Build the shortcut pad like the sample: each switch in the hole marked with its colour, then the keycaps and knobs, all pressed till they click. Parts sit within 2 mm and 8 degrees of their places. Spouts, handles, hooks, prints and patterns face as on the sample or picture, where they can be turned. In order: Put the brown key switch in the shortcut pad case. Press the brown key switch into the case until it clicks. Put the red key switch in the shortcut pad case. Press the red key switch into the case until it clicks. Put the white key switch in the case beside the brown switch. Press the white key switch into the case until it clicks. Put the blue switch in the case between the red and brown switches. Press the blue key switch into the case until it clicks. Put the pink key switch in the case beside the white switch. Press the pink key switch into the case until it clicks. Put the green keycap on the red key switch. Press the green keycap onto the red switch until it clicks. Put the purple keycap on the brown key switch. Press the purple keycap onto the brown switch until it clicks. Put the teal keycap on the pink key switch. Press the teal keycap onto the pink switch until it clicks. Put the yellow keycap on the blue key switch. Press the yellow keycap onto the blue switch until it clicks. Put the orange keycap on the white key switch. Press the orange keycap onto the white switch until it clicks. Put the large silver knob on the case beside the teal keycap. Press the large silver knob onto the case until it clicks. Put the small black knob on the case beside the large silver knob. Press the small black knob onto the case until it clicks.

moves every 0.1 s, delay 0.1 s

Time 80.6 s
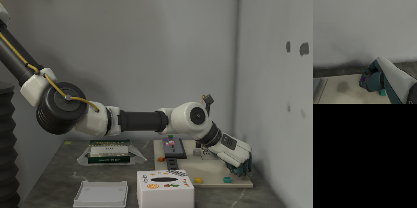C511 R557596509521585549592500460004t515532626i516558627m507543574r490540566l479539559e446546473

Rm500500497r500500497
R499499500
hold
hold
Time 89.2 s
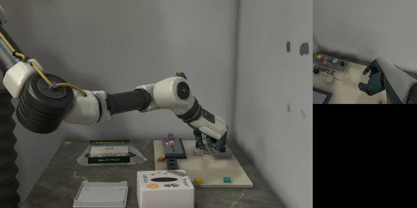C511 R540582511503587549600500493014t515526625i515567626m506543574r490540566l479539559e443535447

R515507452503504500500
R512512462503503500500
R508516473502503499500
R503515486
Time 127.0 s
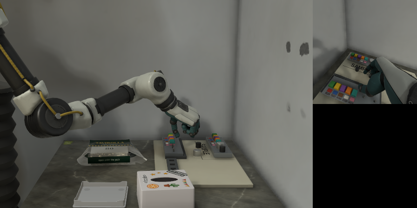C511 R527586556501589546600500499019t515523624i515570625m506543574r490540566l479539560e435557487

R515507473511500500500
R508508485507500500500
R503507494
R499504498
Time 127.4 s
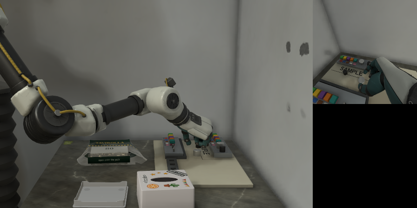C511 R532589546500581559600500499019t515523625i515570625m506543574r490540566l479539560e437554477

hold
hold
hold
R500502503
R501506506
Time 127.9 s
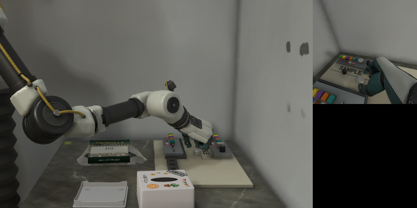C511 R532590546500581558600500499019t515523625i515570625m506543574r490540566l479539560e437555478

R501509507
R500509506
R500507504
R499505501500501499500
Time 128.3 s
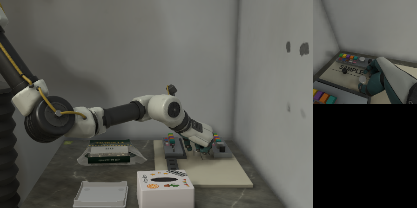C511 R533594549500581558600500499019t515523625i515570625m506543574r490540566l479539560e437555482

hold
hold
hold
Rt500505500i500496500
R499499500
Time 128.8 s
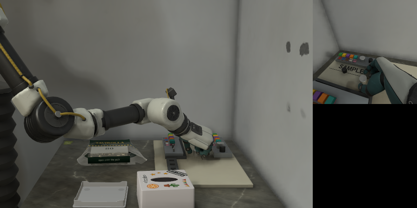C511 R533595549501581559600499498018t515523625i515570625m506543574r490540566l479539560e436556482

Rt500505500i500496500
R499499500t500505500i500496500
Rt500505500i500496500
Rt500500499i500498500
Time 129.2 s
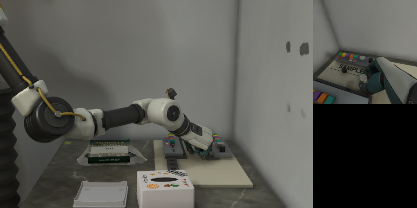C511 R533596549501581559600499498010t515529625i515566625m506543574r490540566l479539560e436556483

Rt500504499i500496499m500500499r500500499l500500499
Rm500500497r500500497l500500498
Rt500505499l500500497
Rm500500497r500500497
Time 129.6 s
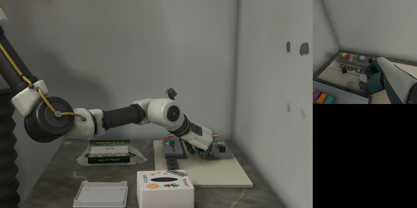C511 R533596549501581559600499498009t515530625i515565625m506543572r490540564l479539558e436556483

Ri501496499m500500497r500501498l500501498
Rr500501498
hold
hold
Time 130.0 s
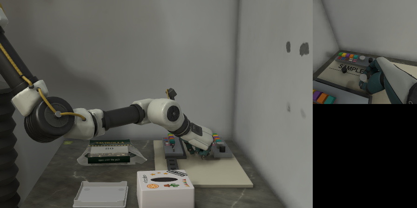C511 R533596549501581558600500498009t515530624i516565625m506543569r490541561l478540556e436556483

R499497500
R499493500
R498486500
R493477502
R486471504
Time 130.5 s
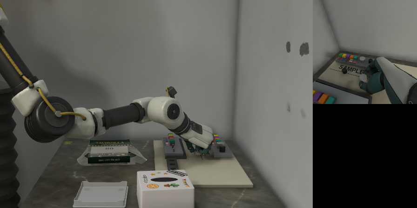C511 R533593549501581558600499498009t515530624i516565625m506543569r490541561l478540556e436556481

R474475507
R463483511
R461495512
R467501510
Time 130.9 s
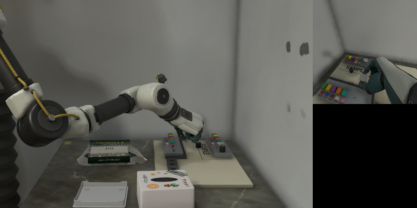C511 R522585552502581558600499498009t515530624i516565625m506543569r490541561l478540556e429559478

R479506506
R490507503
R497505501
hold
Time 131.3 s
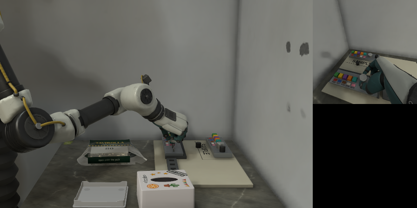C511 R515587554502581558600499498009t515530624i516565625m506543569r490541561l478540556e424562479

hold
hold
R498499501
R497500501
R497503501
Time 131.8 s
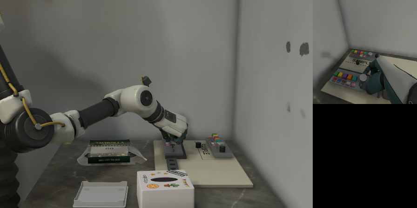C511 R514588555501581559600499498009t515530624i516565625m506543569r490541561l478540556e424562479

R498505500501500500500
R499506500
R499506500
hold
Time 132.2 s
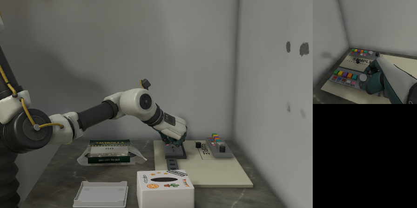C511 R514590555501581559600500498009t515530624i516565625m506543569r490541561l478540556e423562479

Rt501503499i500497499
Rt500501500i500499500
Rt500499500i500501500
Rt500497500i500503500
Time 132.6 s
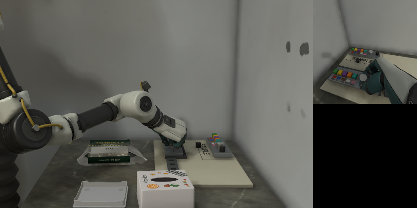C511 R514591555501581559600500498010t515529624i515566625m506543569r490541561l478540556e423562479

Rt500496500i500504500
Rt500496500
Ri500501500m500500502r500500502l500500502
hold
